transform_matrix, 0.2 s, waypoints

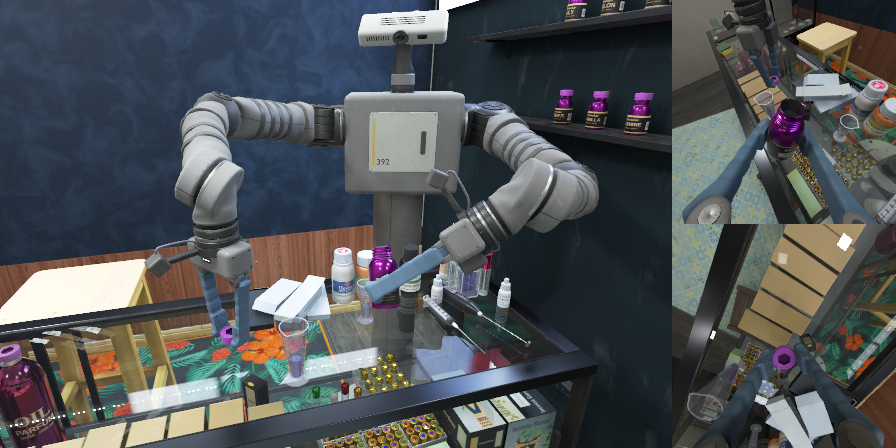R 672 -305 963, -1 0 -100, -51 -86 0, 32. L 662 -59 1051, -4 -80 -60, -92 26 -29, 41. Camera 1200 -75 1355, -93 -9 -35, -9 100 -2
right matrix: 0.859 -0.512 -0.009 0.672 -0.512 -0.859 0.000 -0.305 -0.008 0.004 -1.000 0.963; gripper: 0.032
left matrix: -0.389 -0.920 -0.040 0.662 -0.540 0.262 -0.800 -0.059 0.747 -0.290 -0.599 1.051; gripper: 0.041

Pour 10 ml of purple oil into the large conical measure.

right matrix: 0.859 -0.512 -0.004 0.672 -0.512 -0.859 0.001 -0.306 -0.004 0.001 -1.000 0.930; gripper: 0.022
left matrix: -0.389 -0.920 -0.040 0.662 -0.539 0.263 -0.800 -0.059 0.747 -0.290 -0.598 1.051; gripper: 0.032
